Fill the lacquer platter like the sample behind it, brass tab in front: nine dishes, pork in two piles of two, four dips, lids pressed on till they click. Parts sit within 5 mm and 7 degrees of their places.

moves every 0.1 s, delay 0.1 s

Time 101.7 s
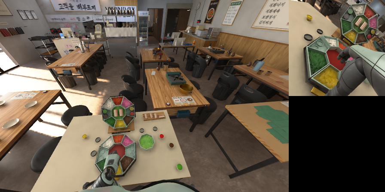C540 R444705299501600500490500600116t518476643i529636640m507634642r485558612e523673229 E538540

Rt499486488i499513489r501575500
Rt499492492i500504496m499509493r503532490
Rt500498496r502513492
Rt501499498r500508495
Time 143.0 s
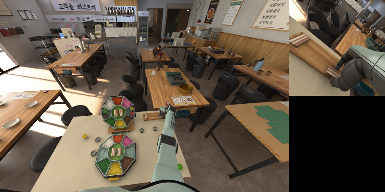C540 R546717418500600500484500599014t520533648i520578650m508553580r486550571e529644308 E538540

R500478500
R500473500
R499471500
R498480497500504500500
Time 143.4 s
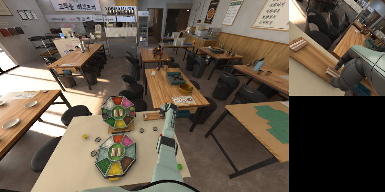C540 R546707418500600501484499599014t520533648i521577650m508553580r486550571e528646307 E538540

R496492494499509500500
R493497490499515500500
R491497488500519500500
R489497485500522500500
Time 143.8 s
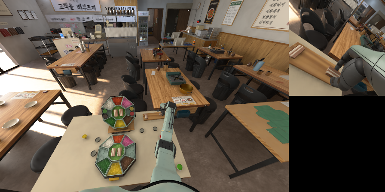C540 R543703414500600500505500600014t520533648i521577650m508553580r486550571e523652301 E538540

R488497484500523500500
R487498483500525500500
R488499483499526500500
R487499483499526500500
